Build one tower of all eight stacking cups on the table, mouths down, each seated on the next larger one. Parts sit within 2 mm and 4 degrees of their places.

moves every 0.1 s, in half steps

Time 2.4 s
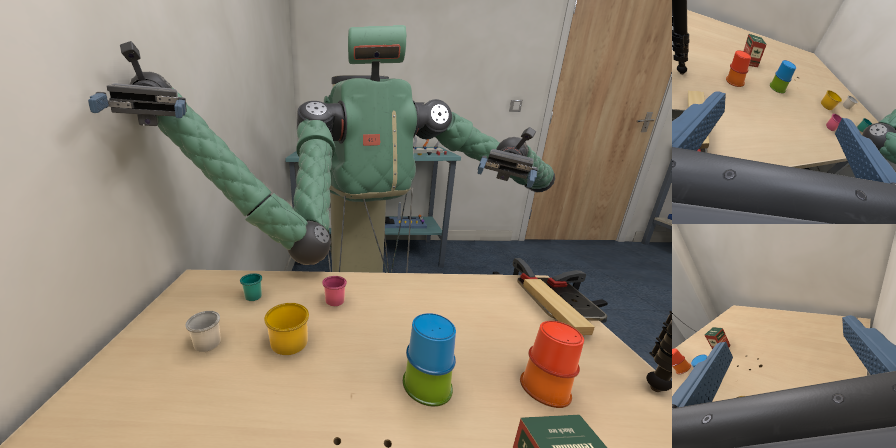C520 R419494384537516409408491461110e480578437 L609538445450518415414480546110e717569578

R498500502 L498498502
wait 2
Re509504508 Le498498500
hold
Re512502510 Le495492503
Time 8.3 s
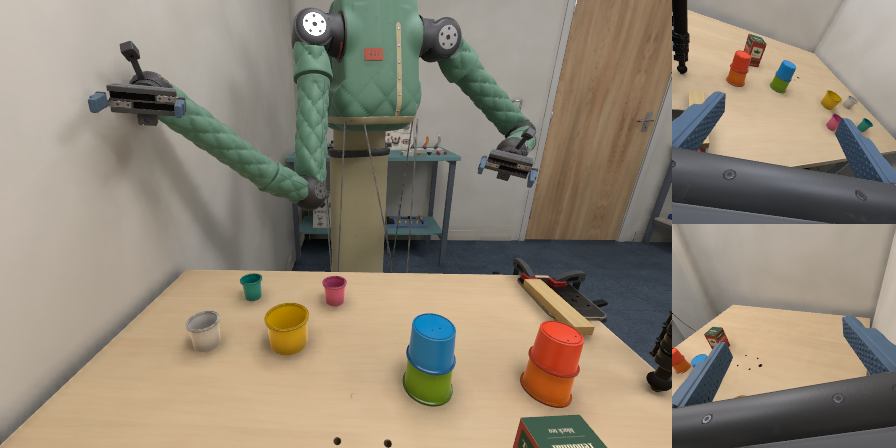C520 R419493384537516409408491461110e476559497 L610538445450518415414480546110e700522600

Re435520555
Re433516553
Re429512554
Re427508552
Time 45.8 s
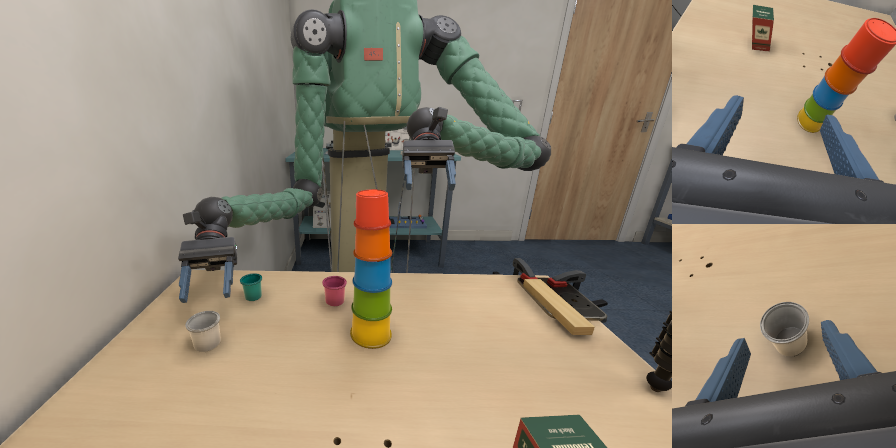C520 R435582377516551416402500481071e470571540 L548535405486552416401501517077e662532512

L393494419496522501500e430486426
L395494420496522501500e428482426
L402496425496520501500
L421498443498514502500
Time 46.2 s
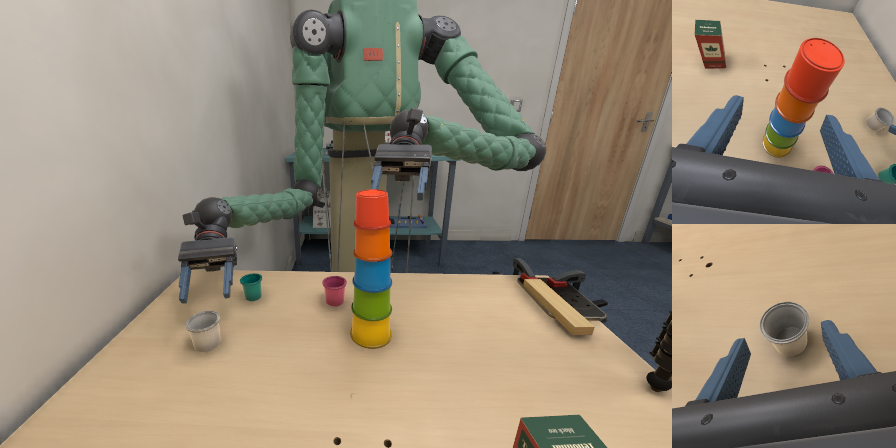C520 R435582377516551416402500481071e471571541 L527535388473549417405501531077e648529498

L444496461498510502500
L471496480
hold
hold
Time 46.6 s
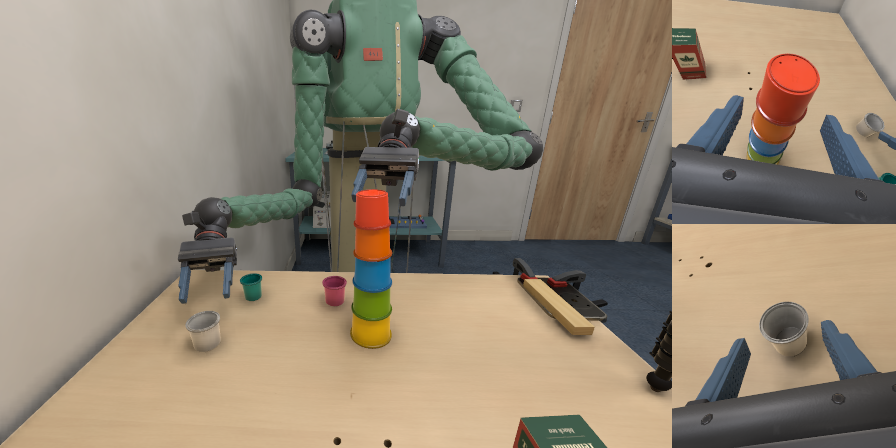C520 R435582377517551416402500481071e471571541 L520534383469549418406500535077e642527493

hold
hold
hold
L502498502
hold
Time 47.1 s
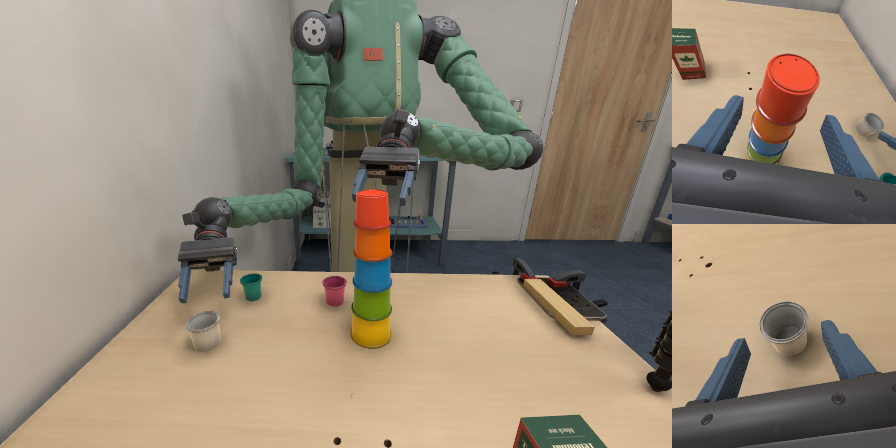C520 R435582377517551416402500481071e470571541 L520534383469548418406500535077e643527493

hold
hold
L494516487
L487536469500502500497
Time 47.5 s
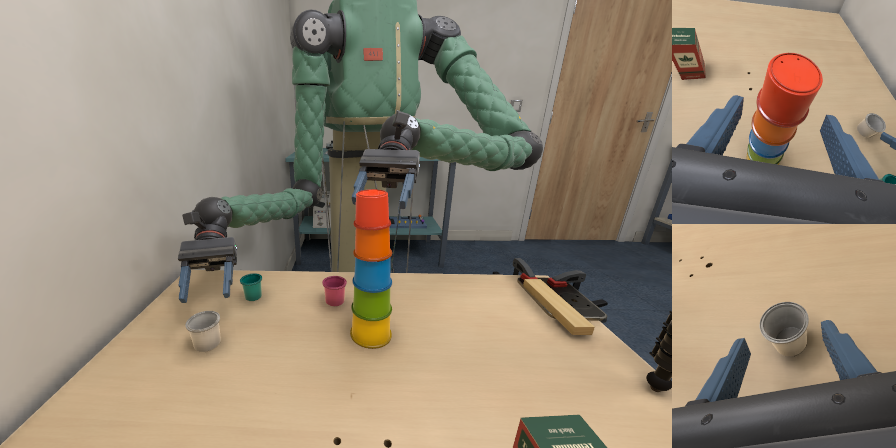C520 R435582377516551416402500481071e470571541 L519537381469548418407500536077e642527493

L482554456
L482558452
L485548463500500502497
L490530476e470508497
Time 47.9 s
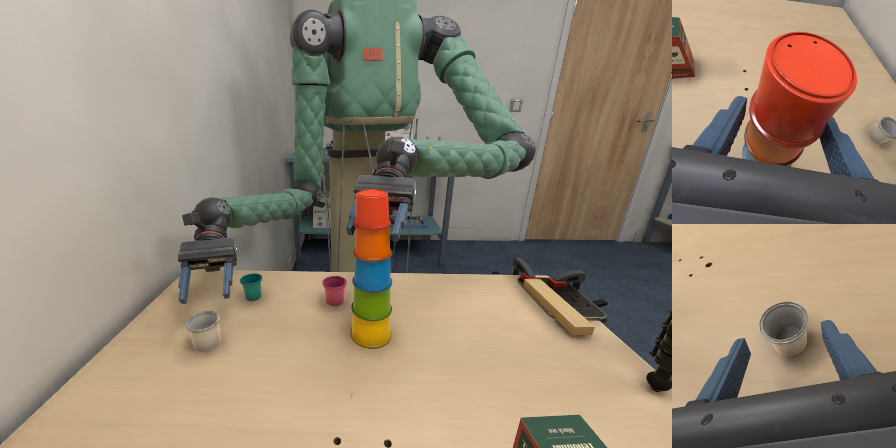C520 R435582377517551416402500481071e471571541 L516548371468548419407499536071e636528491

L496514491
L500502500
hold
L500498502500500500497
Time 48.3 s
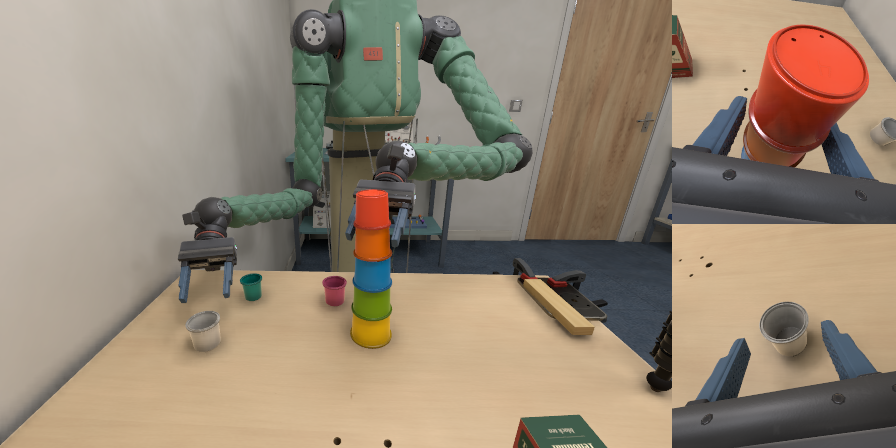C520 R435582377517551416402500481071e470571541 L516549371468548418407499536068e634529491

L500498502
L500498502500500500497
hold
L500498502500500500497
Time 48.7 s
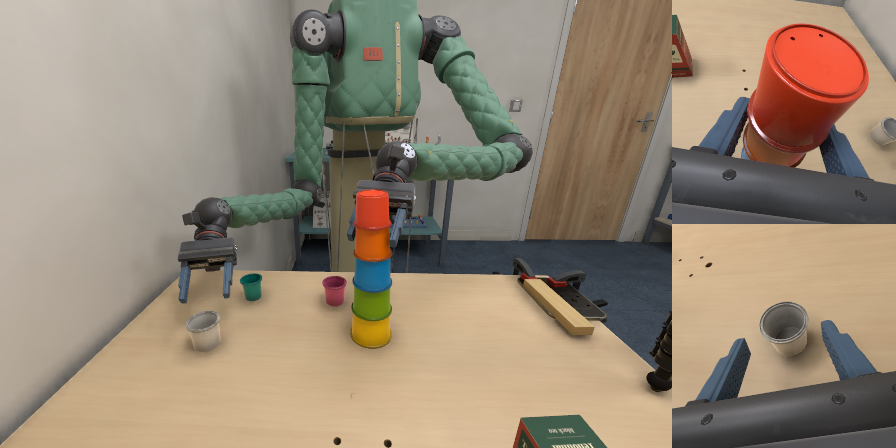C520 R435582377517551416402500481071e470571541 L516549370468548419407499536062e634529491

hold
L499496504498500500497
hold
L500498502500500500497
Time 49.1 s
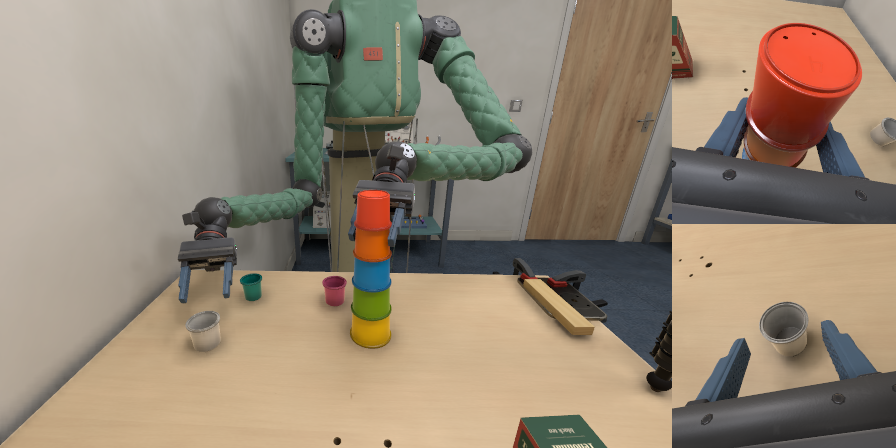C520 R435582377517551416402500481071e470571541 L516549371468548418407500536060e634529491

hold
hold
hold
L500484502
L500474502
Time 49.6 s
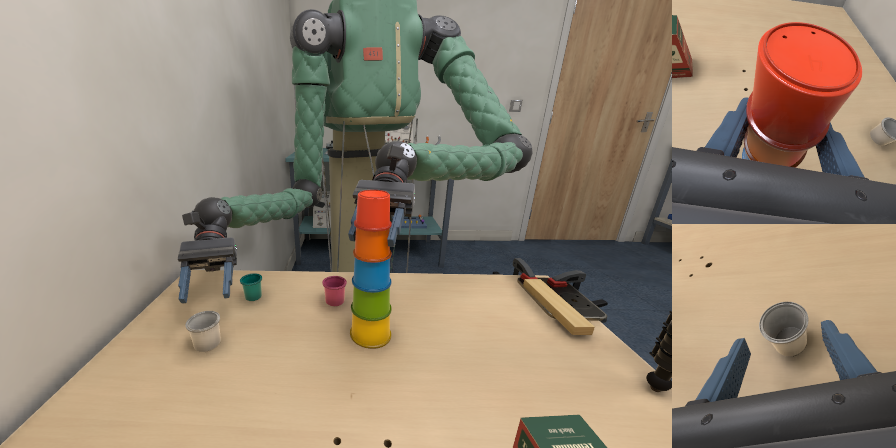C520 R435582377517551416402500481071e470571541 L516548370468548418407500536059e634528491

L500482500502498500500
L502502500504496503500
L500506500
L500502502
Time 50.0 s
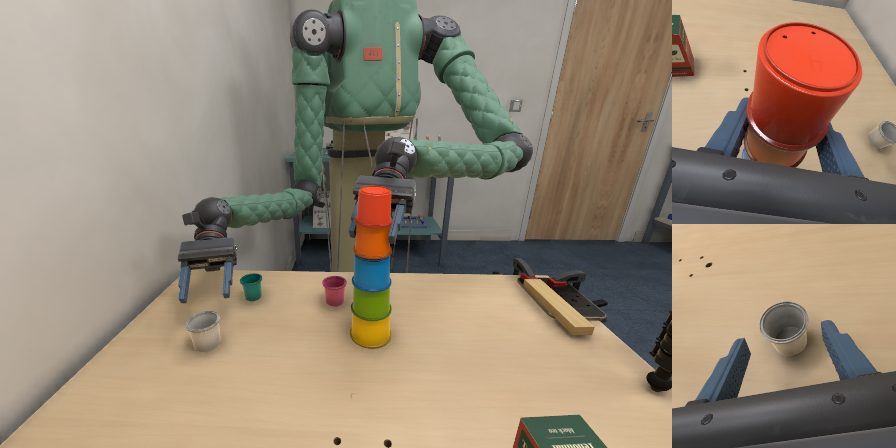C520 R435582377517551416402500481071e470571541 L516547370469549419406498535059e633528490

hold
hold
hold
L499500504498500500500
L499502504
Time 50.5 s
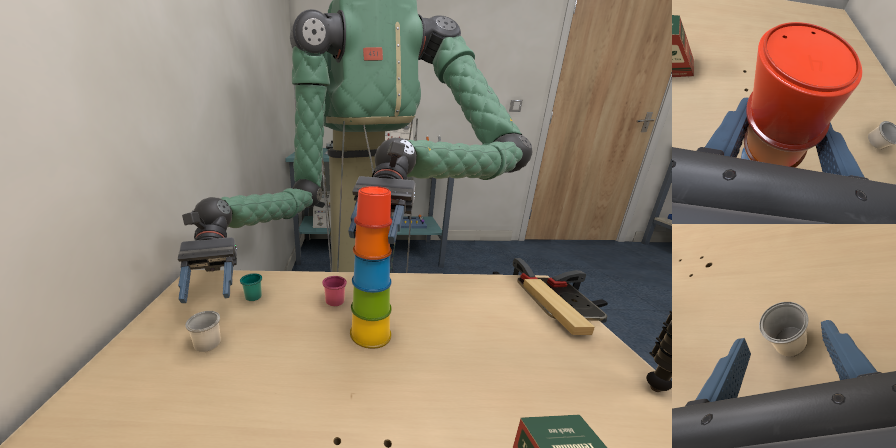C520 R435582377517551416402500481071e470571541 L516548370469549418406498535059e633528491

L499504504498502498500
L501504504
L502504502500500500500
L500504502
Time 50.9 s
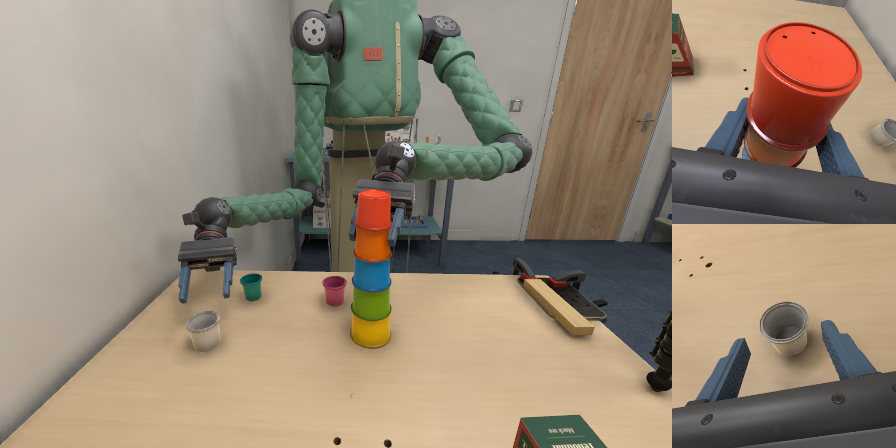C520 R435582377517551416402500481071e470571541 L516549370469549418406499535059e634529491

hold
hold
L500500502500500500527
hold
hold
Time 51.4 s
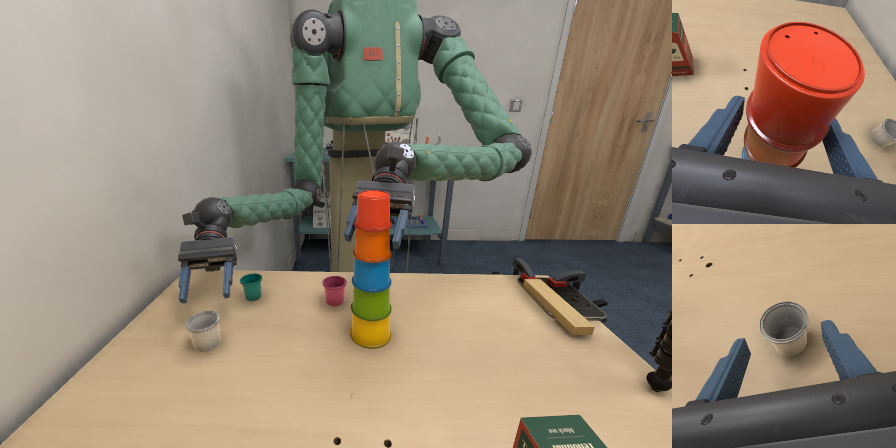C520 R435582377517551416402500481071e470571541 L516550370469548418406499535086e633529491

hold
R500496502500502500500 L501494506
R504496503500512500500 L507484520
R508494501500522500500 L515470537
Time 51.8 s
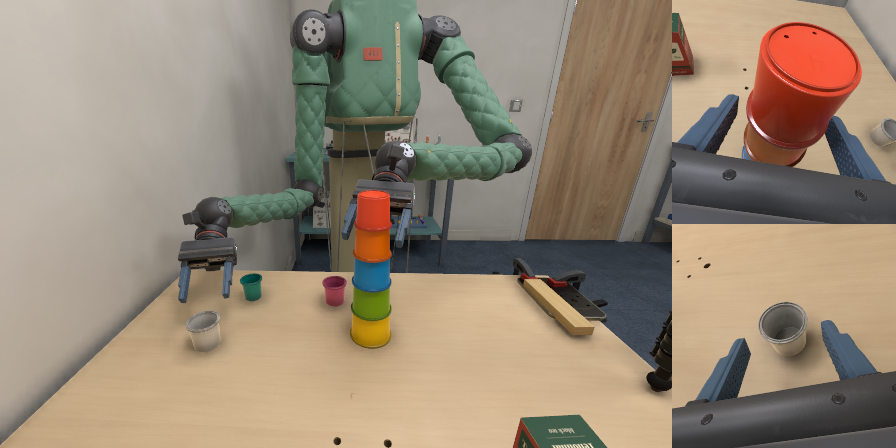C520 R435582377514551415401500484071e473571540 L516549372469549418406499535086e634529492

R514496503498528500500 L529452562500498500500
R511498504500528502500 L544442581500494500500e553506532
R508500503500518502500 L565450589502486498500e552518546
R502498502500508500500 L584468587502476498500e551524556
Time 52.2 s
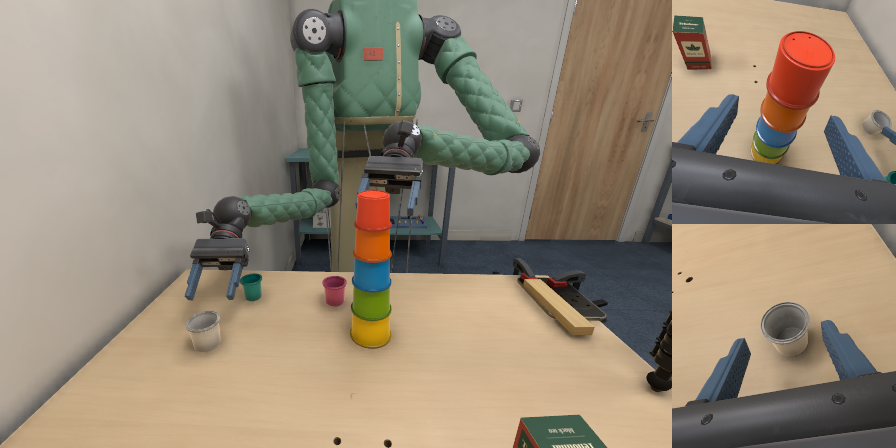C520 R437582377499551414400500501071e489570539 L525539387473549417405499531086e645531499

L595486579504468499500e546526559
L599494571507464497500e540524558
L605500572509464498500e540522560
L604502574509464498500e540518558
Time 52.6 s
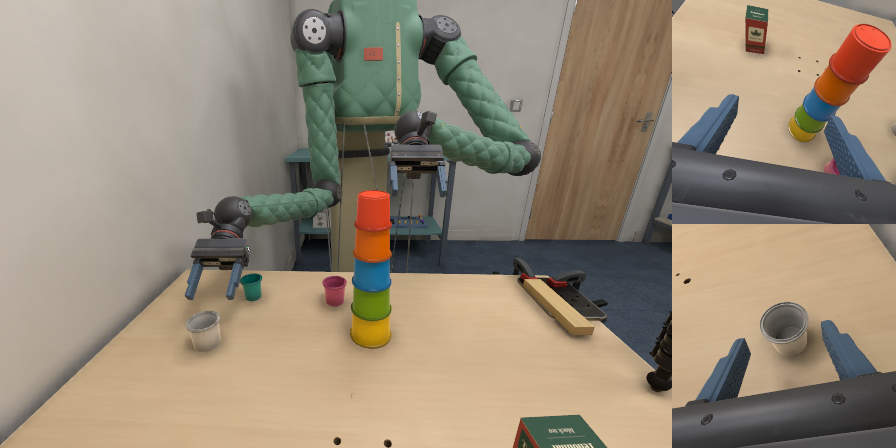C520 R437582377498551414400500502071e490570538 L546537403493553415400499507086e655536512

L600504573511468498500e540514556
L593504570513470498500
L571504556510476500500
L550502538508484499500
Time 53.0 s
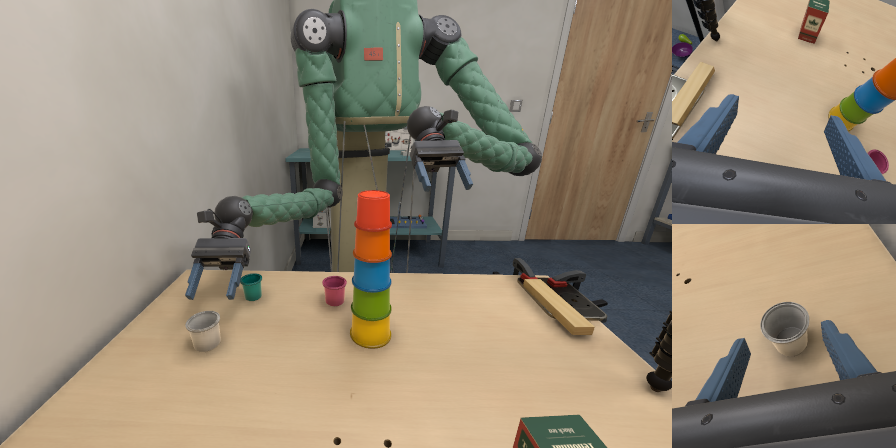C520 R437582377498551414400500502071e490570538 L565538417510559420401499487086e663538523

L525502519504492499500
hold
hold
hold
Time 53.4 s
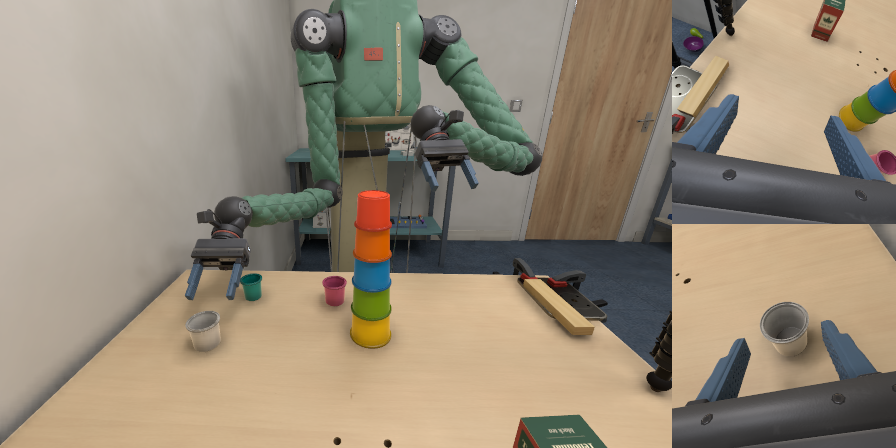C520 R437582377498551414400500502071e490570538 L569538419513561422401500484086e664538525

hold
R500498502
hold
R500498502 L496496501
hold
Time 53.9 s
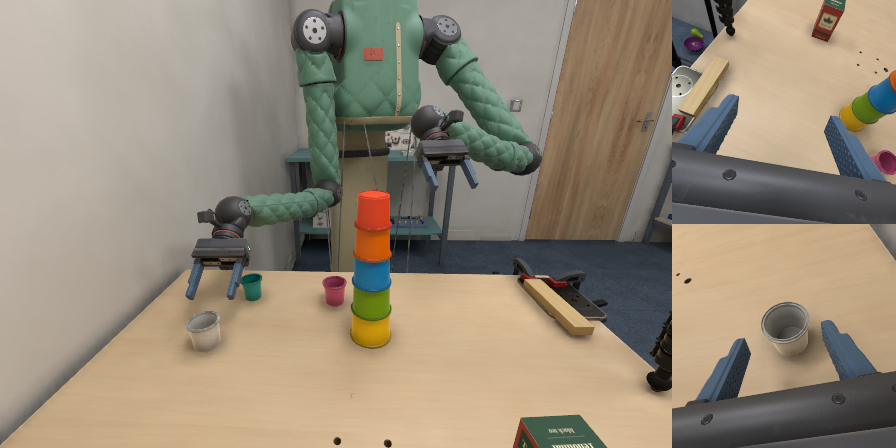C520 R437582377498551414400500502071e490570538 L569538419513561422401500484086e664538525

R498498502
hold
hold
R499518486
R498538467500500500497e488498467
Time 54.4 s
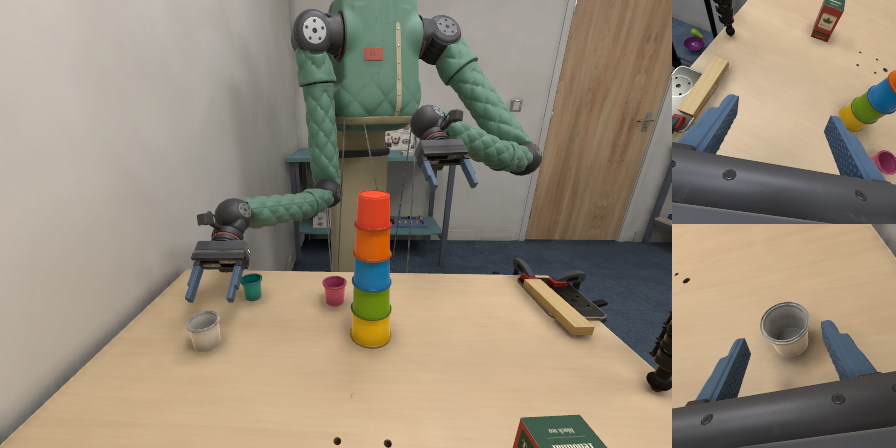C520 R437584375498551414400500502071e490570538 L568538419513561421401500484086e664538525

R497558451e480496456
R495560448
R495550458500500500497
R497534473
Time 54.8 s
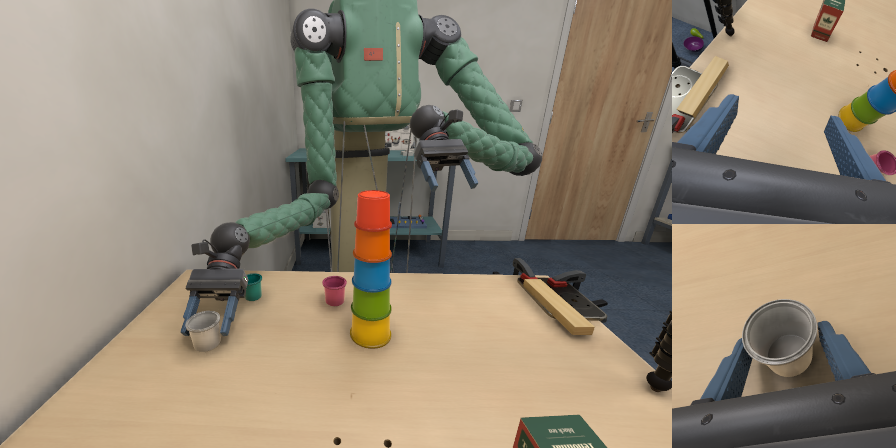C520 R437596365498551414400500502065e486570530 L568538419513561422401500484086e664538525

R498514487
hold
hold
R498500502500500500497
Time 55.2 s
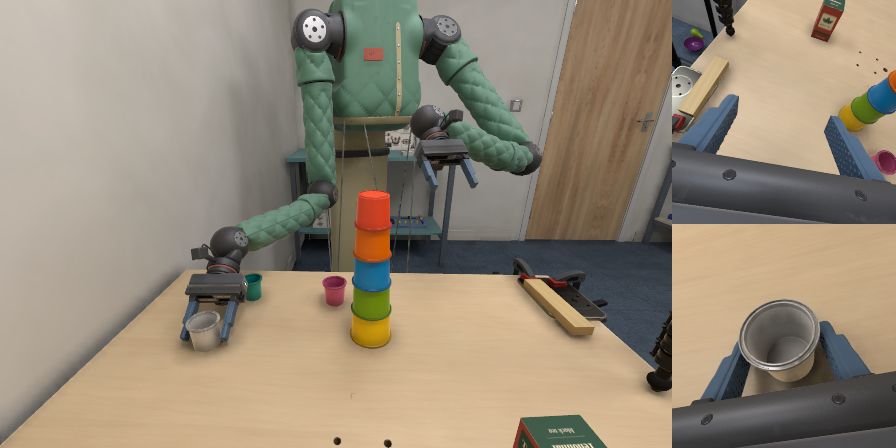C520 R437597364498551414400500502062e486569529 L568538419513561422401500484086e664538525

hold
R498500502500500500497
R498498502
R498498502500500500497
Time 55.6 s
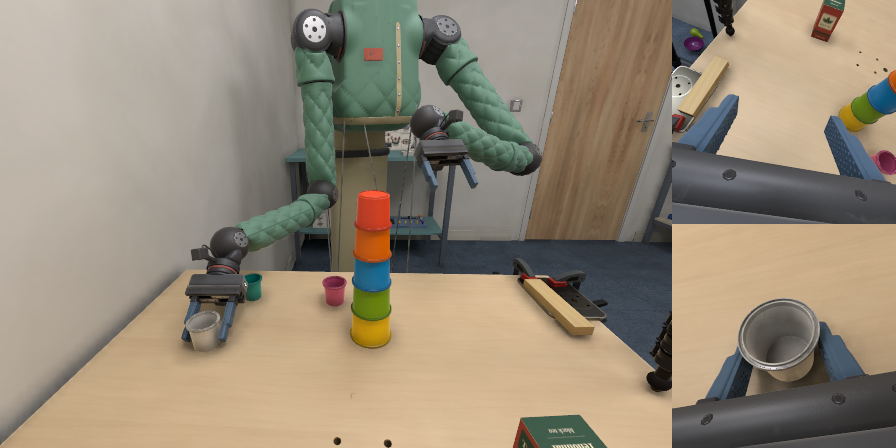C520 R437597364498551414400500502056e486569529 L568538419513561422401500484086e664538525

hold
R498498502500500500497
hold
R498500502500500498497
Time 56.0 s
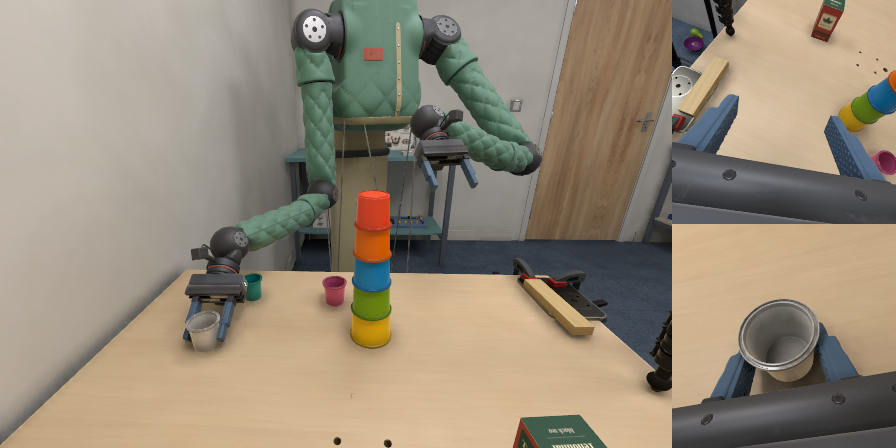C520 R437597364498551414400500502052e486569529 L568538419513561422401500484086e664538525

hold
R498500502500500500497
hold
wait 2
R498480502
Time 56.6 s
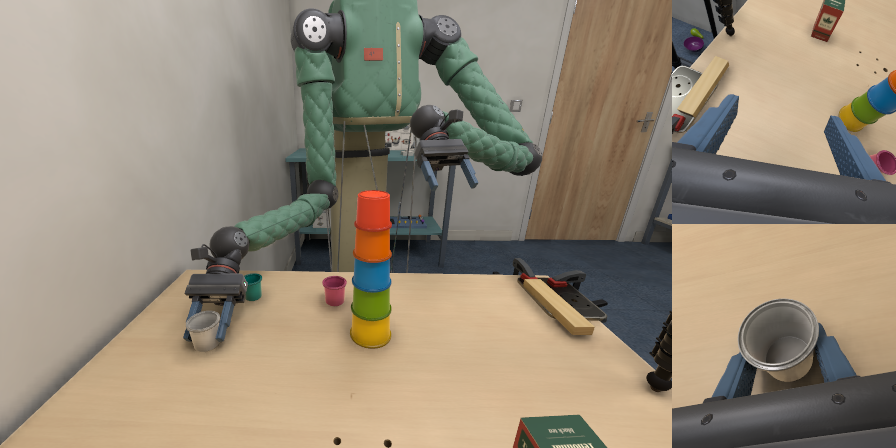C520 R437597365498551414400500502051e486569529 L568538419513561422401500484086e664538525

R500458500498498502500
R506430499494492511500e488500498
R514414501492484523500e468502508
R522408500487474538500e446504518
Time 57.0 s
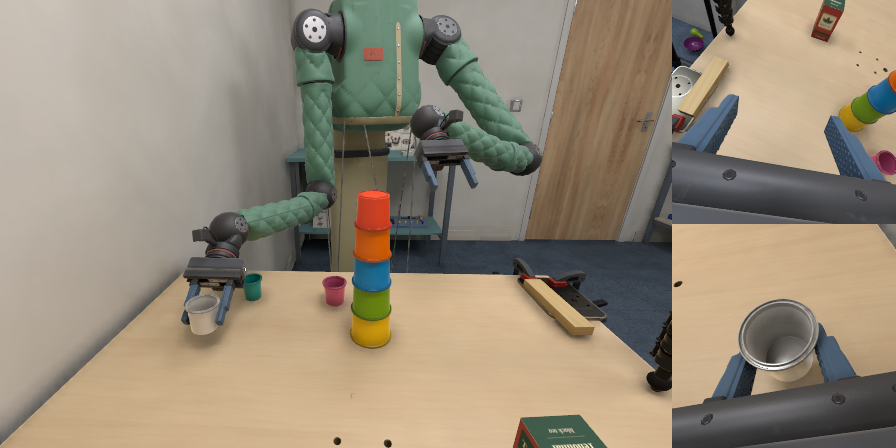C520 R438584364499548412400491496051e484570530 L568538419513561422401500484086e664538525

R531412500481468547500e426504525
R533418498478468551500e412502526
R535420498478470553500e405496521
R535424498478472553500e404492515
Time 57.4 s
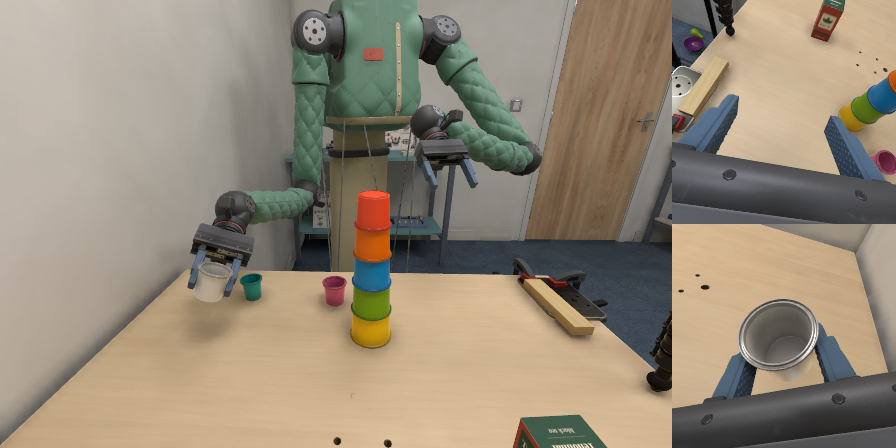C520 R445567364503536407413455479051e467570537 L568538419513561422401500484086e664538525

R535422500476472554500e401488508
R535422500476474554500
R535424500476476554500
R536424501474478554500
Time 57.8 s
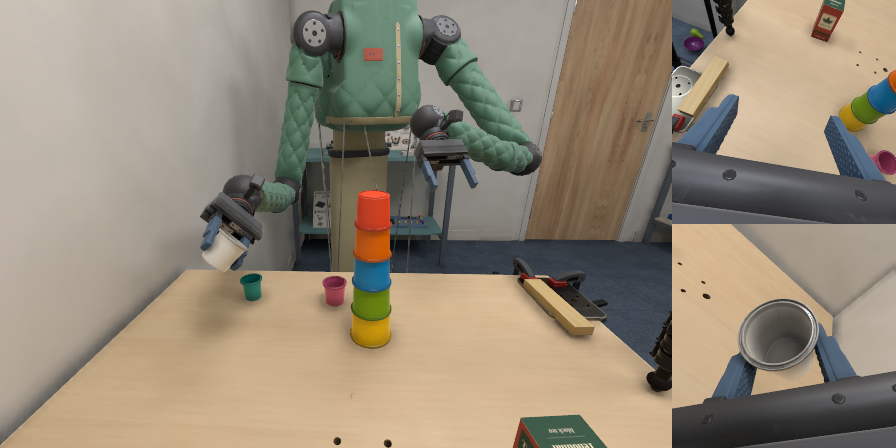C520 R453551363509523403443421476051e448568540 L568538419513561422401500484086e664539525

R536428501473480556500
R542428502471482558500
R544432502469484555500e439476479
R548434505469486557500e449478476
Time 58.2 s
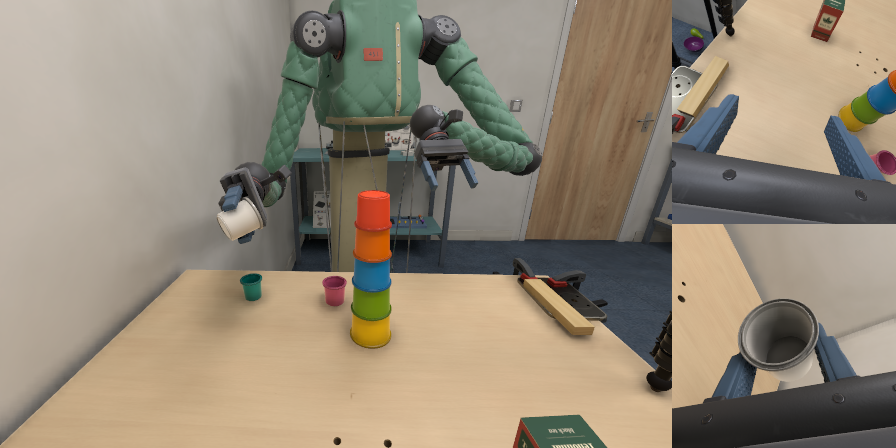C520 R462536363515508401482402489051e434563539 L568538419513561422401500484086e664538525

R550440505469490557500e464482475
R554446506467494557500
R558450507465494557500
R560454507465498557500
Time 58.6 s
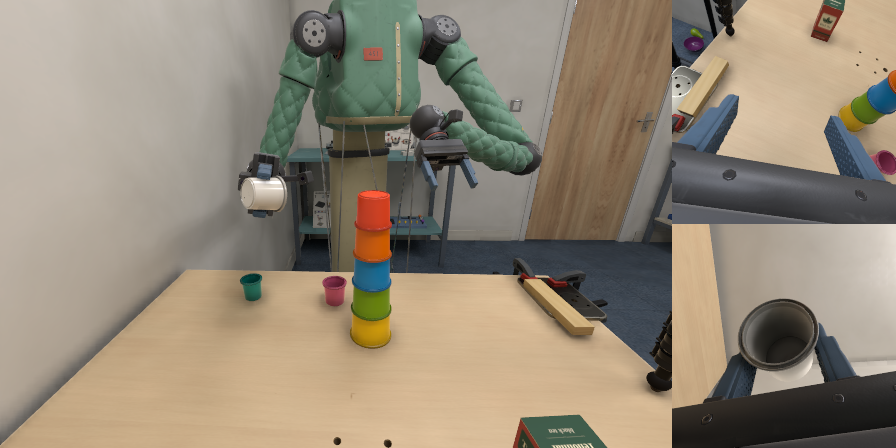C520 R474525364520492402524404513051e429561536 L568538419513561422401500484086e664538525

R561460509465500555500
R567466510466502553500
R569472511464506554500
R573478511462508552500
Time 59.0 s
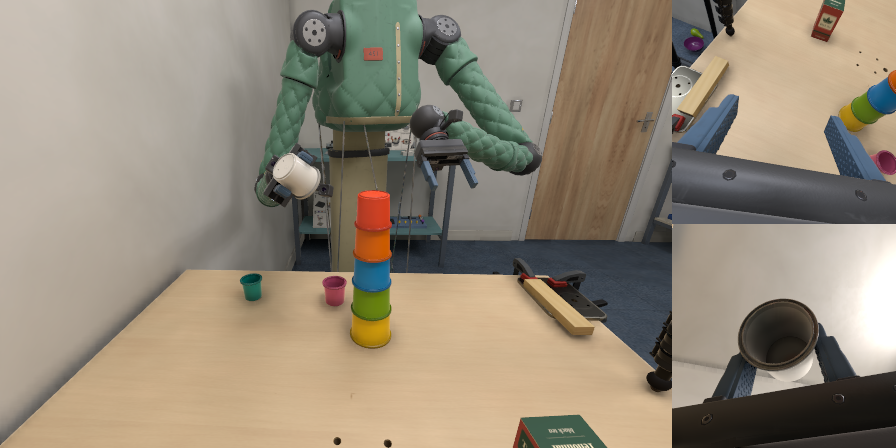C520 R488518366524477406560427533051e438564535 L568538419513561422401500484086e664538525

R573482511464510550500
R575484514465512548500
R573486513463514546500
R573488513463518546500
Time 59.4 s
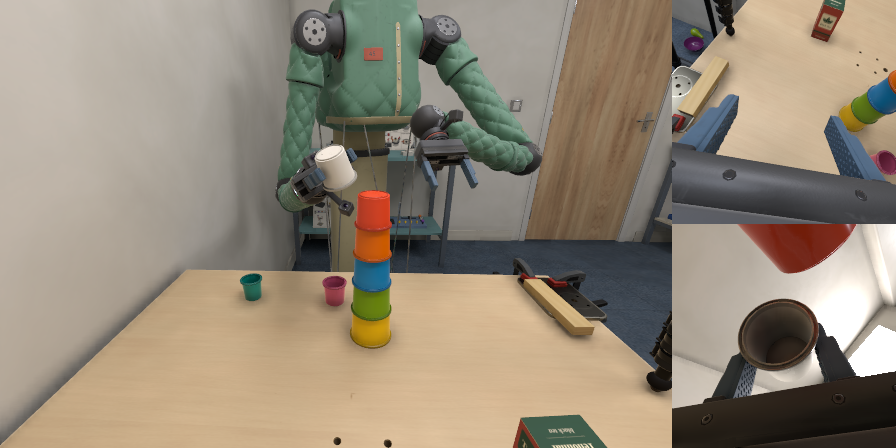C520 R503515368528462412583463542051e458569535 L568538419513561422401500484086e664538525

R571490511463520544500e651514499
R561500511469518537500e642506502
R545514508475514526500e620500502
R523520506485508516500e579498500
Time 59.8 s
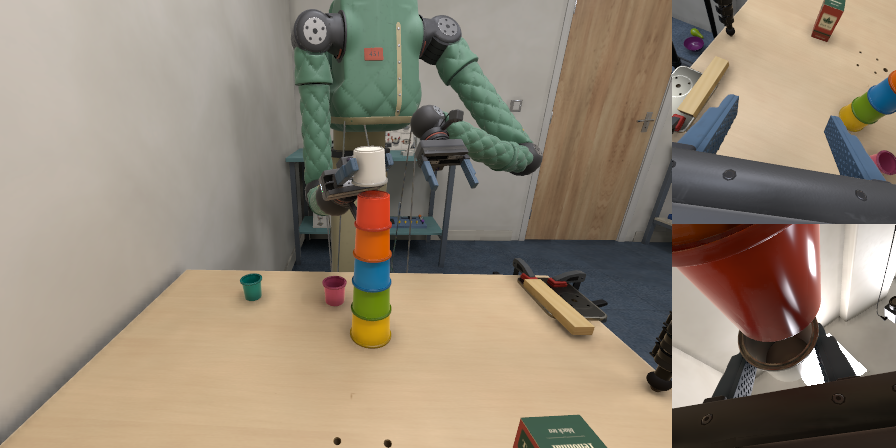C520 R517515370529450418594497535051e485571538 L568538419513561422401500484086e664538525

R508520503
R496512501
R496504501
hold
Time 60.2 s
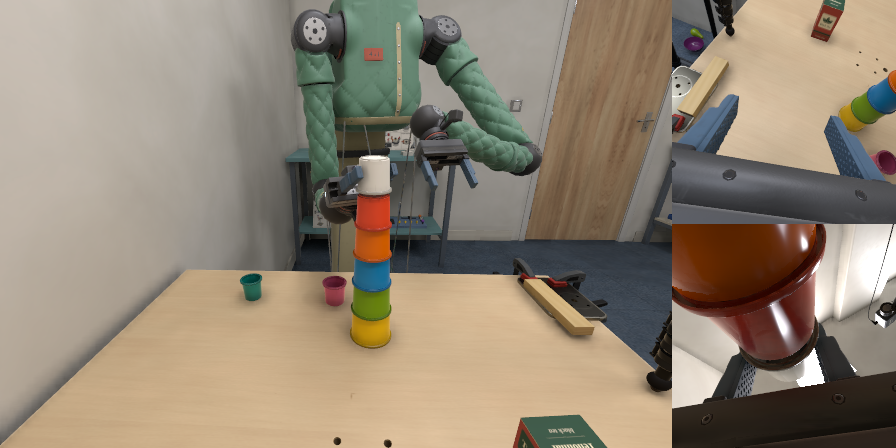C520 R518518370529449419594500534051e490571539 L568538419513561422401500484086e664539525

hold
R500500502
R500502502498500500500
R498504502
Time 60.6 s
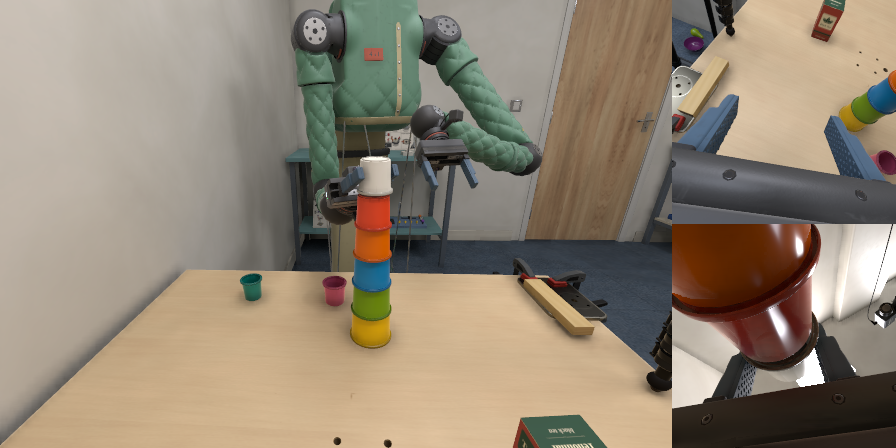C520 R518519370529449419594500534051e491571539 L568538419513561422401500484086e664539525

R498504502
R496504501
R498504502
R498502502
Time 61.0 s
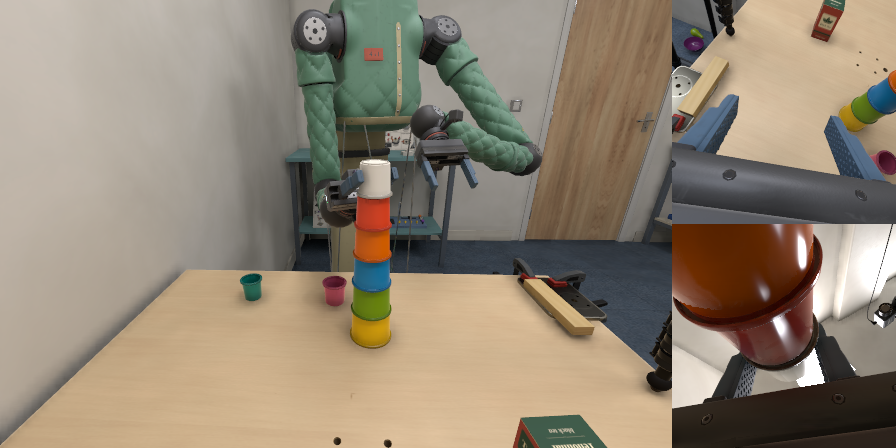C520 R518520370529448419594500534051e491571539 L568538419513561422401500484086e664539525

hold
hold
R496498501
R495496503
R495494503 L498498502
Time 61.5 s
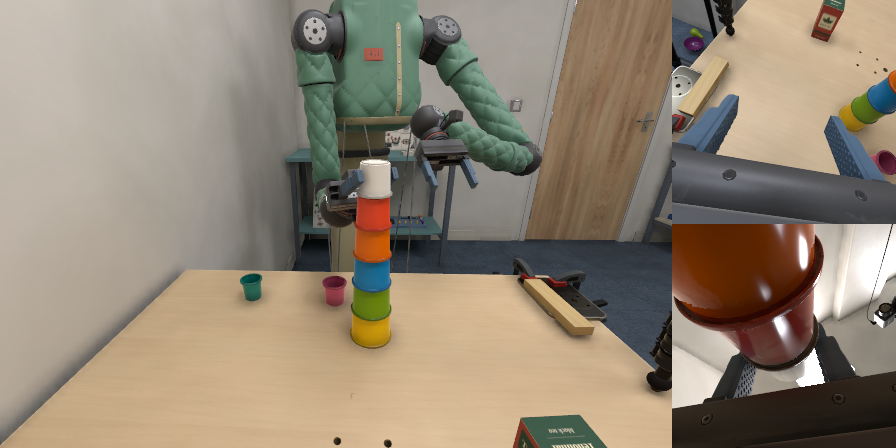C520 R518520370529449419594500534051e491571539 L568538419513561422401500484086e664539525

hold
hold
R498500502
R498502502
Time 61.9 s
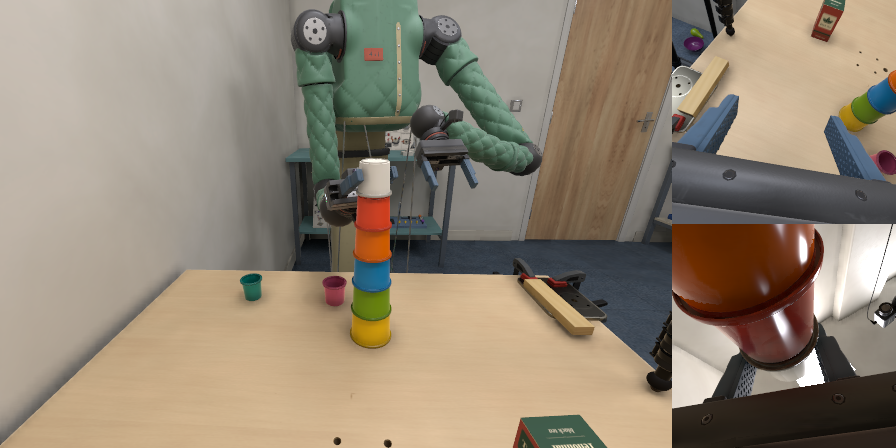C520 R518519371529449419594500534051e491571539 L568538419513561422401500484086e664539525

R498504502
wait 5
R496498501
hold
hold
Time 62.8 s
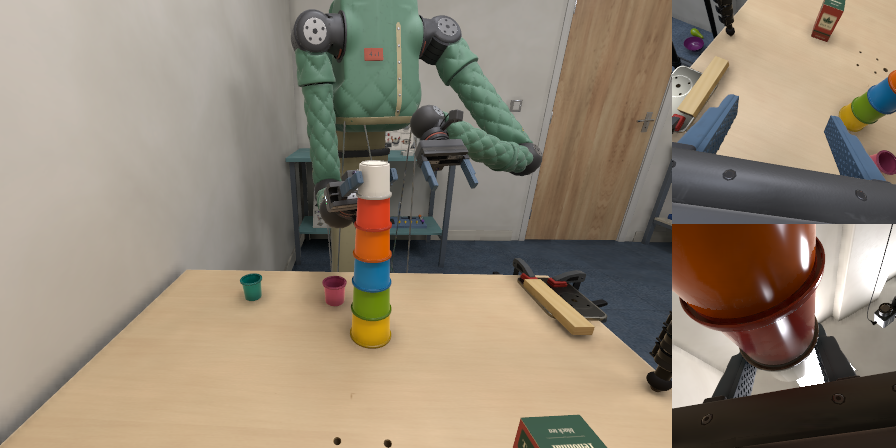C520 R518520370529449419594500534051e491571539 L568538419513561422401500484086e664539525

hold
R498498502500500500526
hold
hold
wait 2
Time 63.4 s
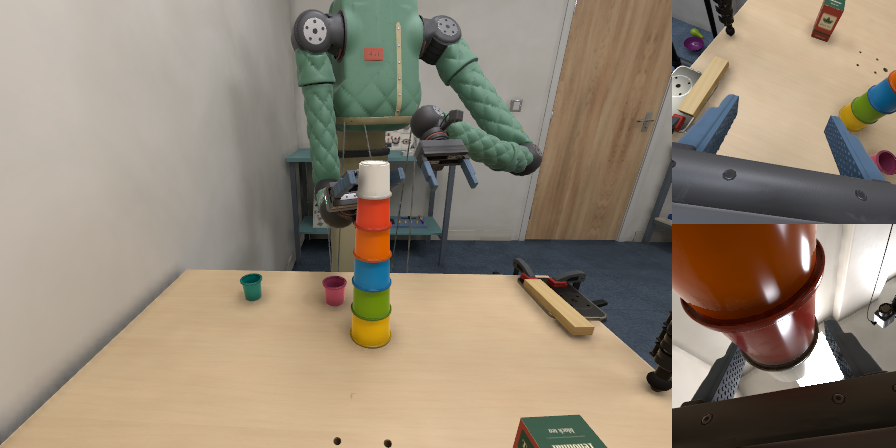C520 R518520370529449419594500534077e491571539 L568538419513561422401500484086e664539525

hold
R494500513
R486502530
R478508555503498496500
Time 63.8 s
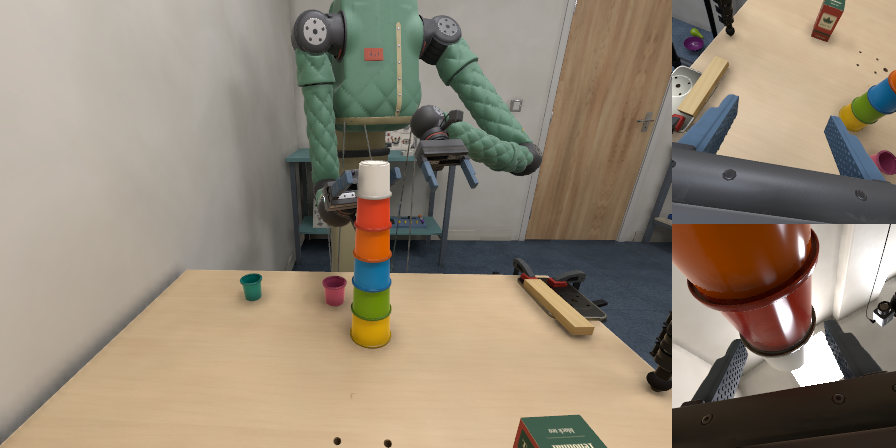C520 R516521374529449419594500534077e490571542 L568538419513561422401500484086e664539525

R467516581505496493500
R466524583513490482500
R472532562526480468500
R479540537539474456497
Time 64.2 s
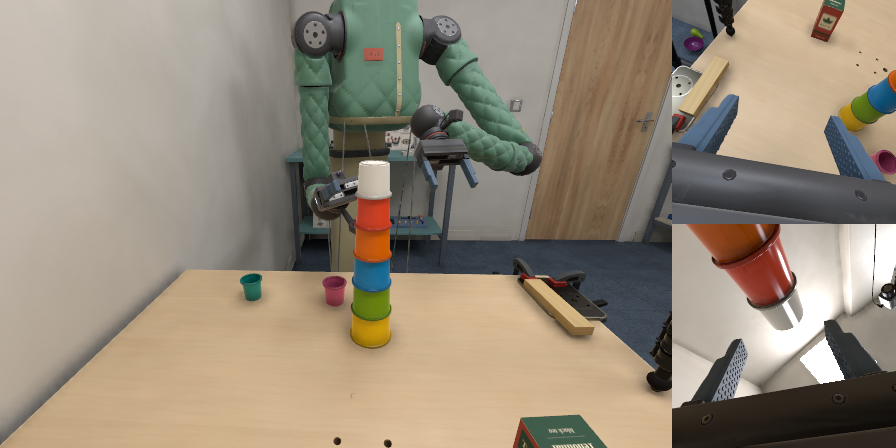C520 R511527389530456415588479542077e479572558 L568538419513561421401500484086e664539525

R482544521544474449500
R485542516542478447500
R487540516543480445497
R489542516545482445500
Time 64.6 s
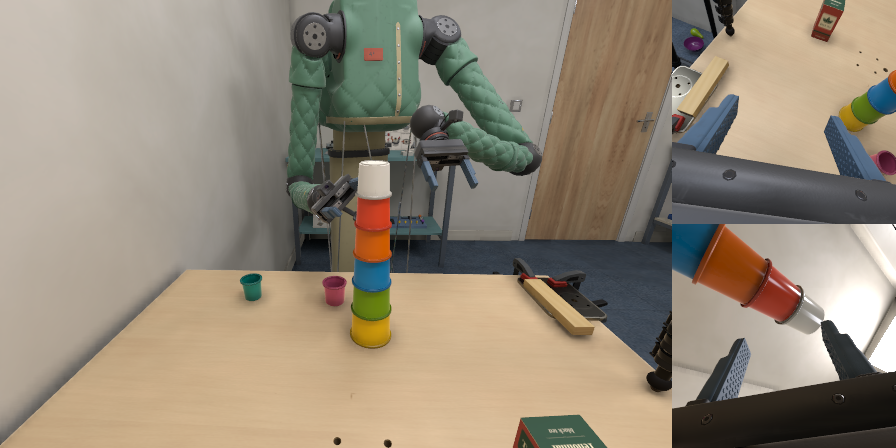C520 R508536392530472409564435541071e460570563 L568538419513561422401500484086e664538525

R487540516545484445497
R487542518545486443500
R485544516543490443500
R487544516543494443500e479494504
